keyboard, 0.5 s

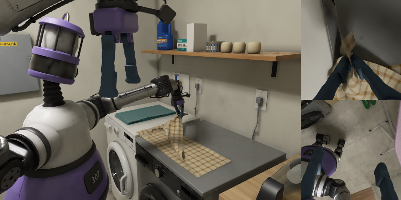R -53 73 391, 0 100 0, -26 0 -97, 100. L 183 486 1384, 20 97 15, 58 1 -81, 2. Camera 582, -1 26 96, 100 3 0

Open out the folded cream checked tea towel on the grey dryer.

L> a17 r59 w43 i7 q12 l6 x1
